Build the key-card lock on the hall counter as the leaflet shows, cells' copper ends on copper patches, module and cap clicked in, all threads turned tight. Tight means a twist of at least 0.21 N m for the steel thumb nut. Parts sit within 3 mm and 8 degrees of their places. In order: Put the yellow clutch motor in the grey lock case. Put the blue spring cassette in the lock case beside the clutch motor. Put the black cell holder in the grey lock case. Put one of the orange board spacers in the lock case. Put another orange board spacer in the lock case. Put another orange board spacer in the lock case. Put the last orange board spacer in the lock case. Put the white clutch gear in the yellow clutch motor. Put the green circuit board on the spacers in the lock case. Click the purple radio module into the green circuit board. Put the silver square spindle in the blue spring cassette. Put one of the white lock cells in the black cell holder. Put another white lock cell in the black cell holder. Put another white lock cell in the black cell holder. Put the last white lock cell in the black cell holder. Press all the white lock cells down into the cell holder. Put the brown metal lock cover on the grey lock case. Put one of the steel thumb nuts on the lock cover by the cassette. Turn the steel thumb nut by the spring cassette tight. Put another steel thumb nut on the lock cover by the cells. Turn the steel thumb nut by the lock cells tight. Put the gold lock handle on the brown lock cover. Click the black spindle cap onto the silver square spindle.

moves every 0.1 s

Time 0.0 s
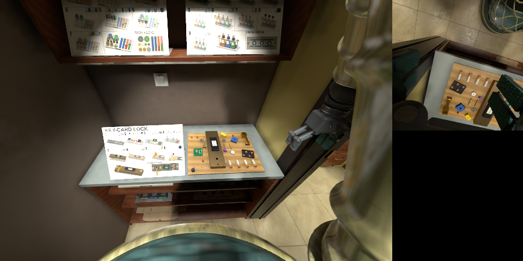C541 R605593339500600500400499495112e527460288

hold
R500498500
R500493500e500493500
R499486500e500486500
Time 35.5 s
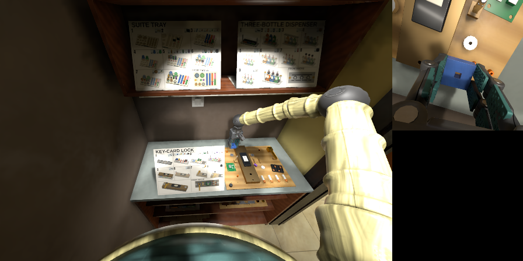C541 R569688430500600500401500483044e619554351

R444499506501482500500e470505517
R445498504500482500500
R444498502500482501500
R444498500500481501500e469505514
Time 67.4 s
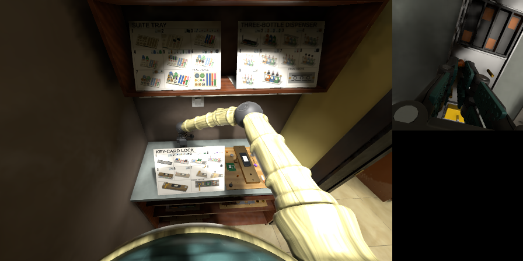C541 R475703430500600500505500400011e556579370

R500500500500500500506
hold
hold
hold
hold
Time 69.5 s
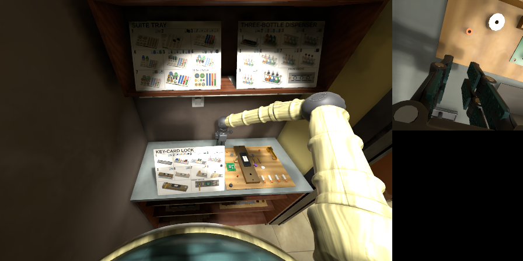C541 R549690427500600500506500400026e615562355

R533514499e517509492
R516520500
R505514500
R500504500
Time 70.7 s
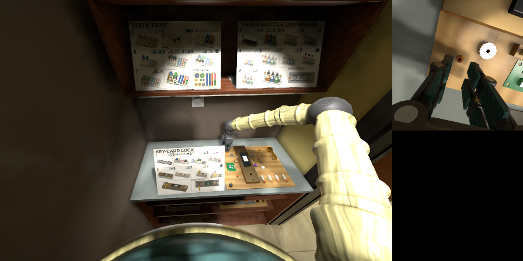C541 R559696427500600500506500400026e619565353

hold
hold
R500507500
R500514500
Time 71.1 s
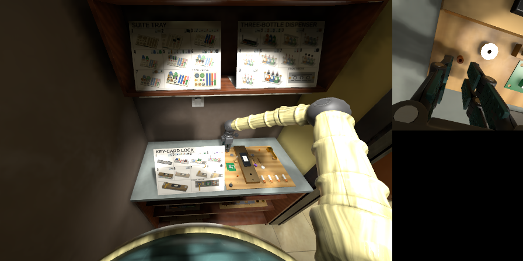C541 R559698427500600500506500400026e618566353

R500516500
R499513501
R499507500
hold
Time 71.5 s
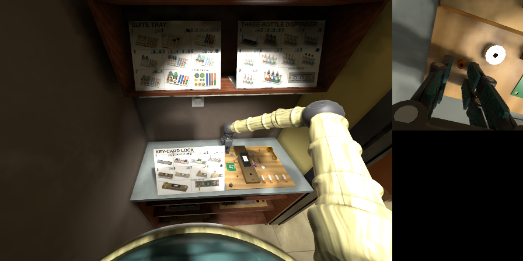C541 R559703427500600500506500400026e617569354

hold
hold
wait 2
R500500499
hold
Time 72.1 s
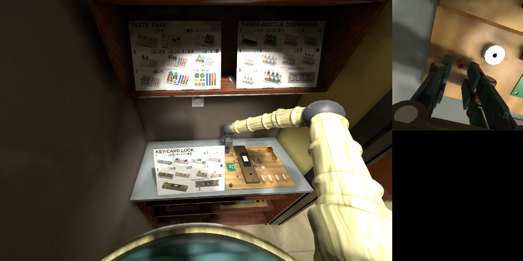C541 R559703427500600500506500400026e617569354

hold
R500499500
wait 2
R500500500500500500480
hold
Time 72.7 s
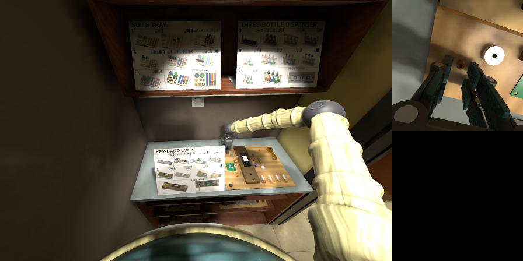C541 R559703427500600500506500400022e617569354

hold
hold
hold
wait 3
R497486499e505495497
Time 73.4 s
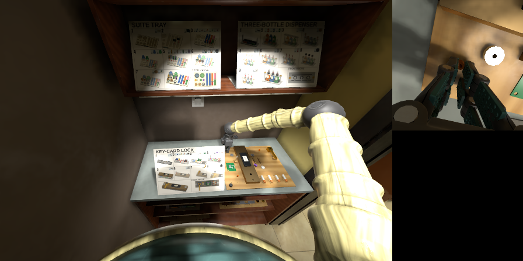C541 R559703427500600500506500400011e617569354

R491473498
R476470497
R460475495
R449484495e474490512
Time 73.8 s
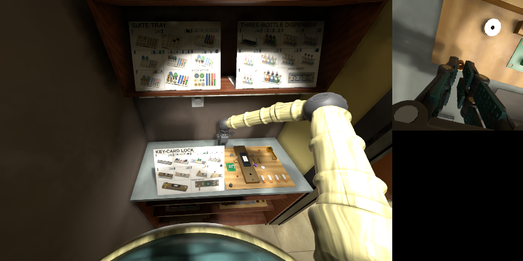C541 R546691426500600501505501400011e614562355

R446492495e470497514
R445497493e466500515
R445496493e465499514
R445496493e464499513
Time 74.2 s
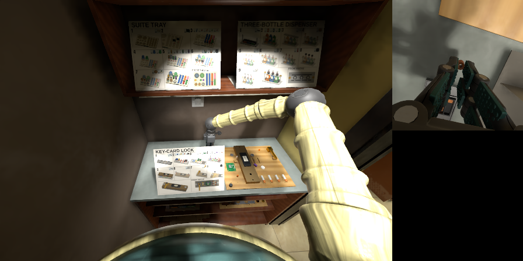C541 R522689423501600500506500400011e600561361

R445496494e463499512
R445496494e462500511
R445495494e461500510
R445496494e460502509
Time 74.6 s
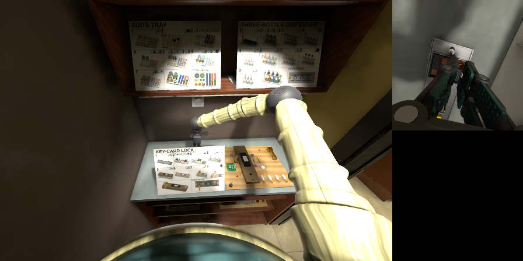C541 R498687420501600500506500400011e583561366

R447498494e460504508
R449505494e460509507
R455514495e463516506
R471523496
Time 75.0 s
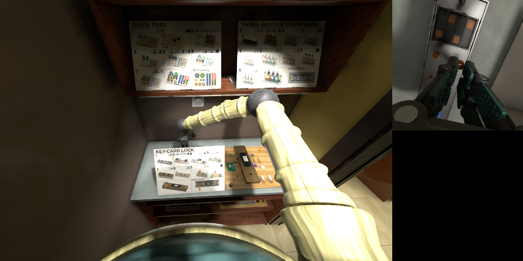C541 R478691418501600500506499400011e566565369

R488523499
R498514500
R501505499
hold
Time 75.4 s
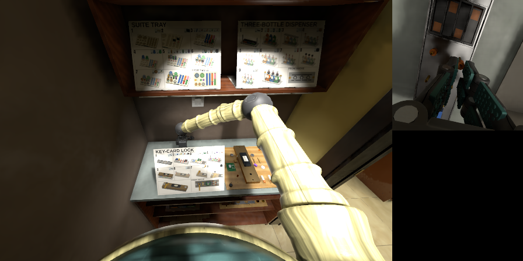C541 R476696418500600500506500400011e561569370

R500499500
hold
R501501500
R501502500
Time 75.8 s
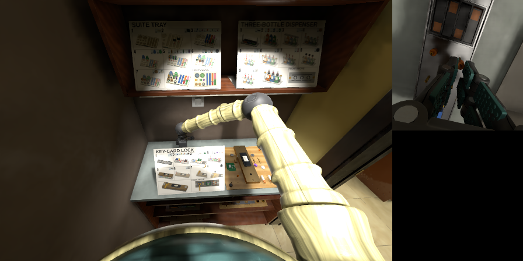C541 R476697418500600500506500400011e562569369

R501504500
R500505500
R500505500
R500505500
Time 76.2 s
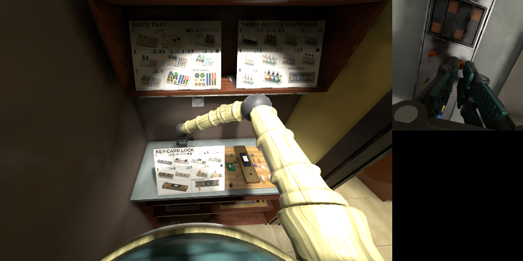C541 R477699418500600500506500400011e561570370

R500505500
R500505499
R500505499
R500506500
